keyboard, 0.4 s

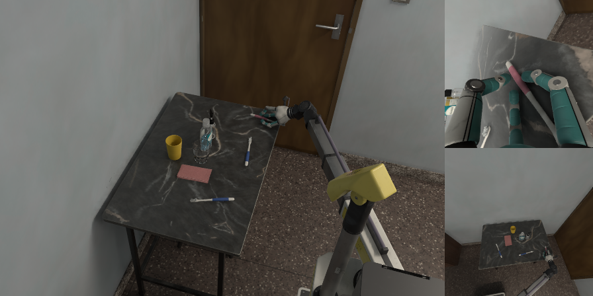R 255 1521 1783, -77 53 36, 48 85 -22, 29, tips 0 -25 147, 21 2 144, -21 1 144. Camera 1533, 2 70 72, 100 -3 0

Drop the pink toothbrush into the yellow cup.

> a2 f4 w2 z7 thumb 0 1 -1 index 1 3 2 middle 0 6 2
